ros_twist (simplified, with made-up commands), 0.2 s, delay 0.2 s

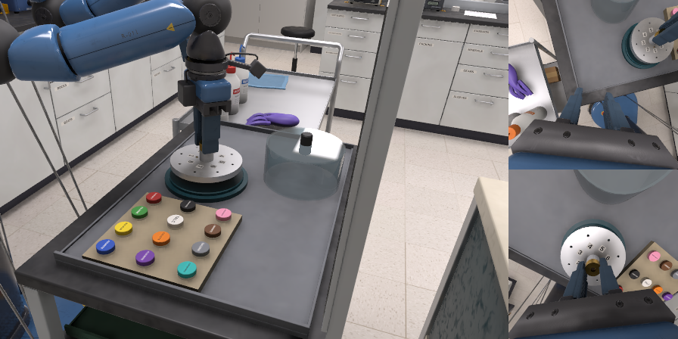R 494 -101 90, 0 0 -100, 51 -86 0, 25. L 448 134 158, 27 -22 -94, -62 -78 0, 40. Base. Camera 591 -760 417, -1 87 -50, 100 5 6

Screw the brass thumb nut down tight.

right_twist: {linear: {x: 0.000, y: 0.000, z: 0.000}, angular: {x: 0.00, y: 0.00, z: 0.00}}
right_gripper: {position: 0.040}
left_twist: {linear: {x: 0.000, y: 0.000, z: 0.000}, angular: {x: 0.00, y: 0.00, z: 0.00}}
left_gripper: {position: 0.040}
cmd_vel: {linear: {x: 0.000, y: 0.000}, angular: {z: 0.00}}
